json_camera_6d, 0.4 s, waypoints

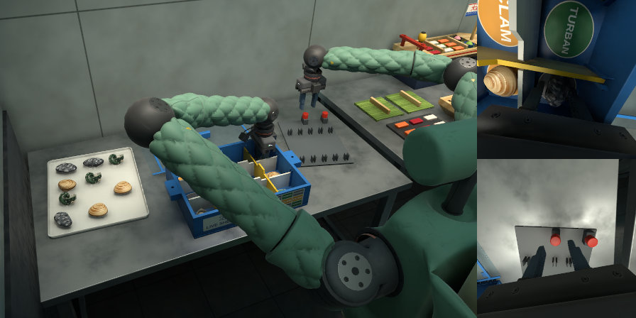R 279 -218 1666, -4 79 61, 91 -22 34, 44. L 80 6 1476, -4 79 61, -37 -58 73, 47. Base. Camera 929, 4 -79 -61
{"right": {"position": [0.279, -0.218, 1.666], "rotation": [-0.408, -0.572, 0.712, 0.912, -0.224, 0.343], "gripper": 0.044}, "left": {"position": [0.080, 0.006, 1.476], "rotation": [-0.929, 0.197, -0.314, -0.368, -0.578, 0.729], "gripper": 0.047}, "base": [0.000, 0.000, 0.000]}

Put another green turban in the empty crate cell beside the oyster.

{"right": {"position": [0.280, -0.218, 1.666], "rotation": [-0.408, -0.572, 0.712, 0.912, -0.225, 0.342], "gripper": 0.044}, "left": {"position": [0.075, -0.088, 1.403], "rotation": [-0.929, 0.196, -0.314, -0.368, -0.579, 0.728], "gripper": 0.047}, "base": [0.000, 0.000, 0.000]}
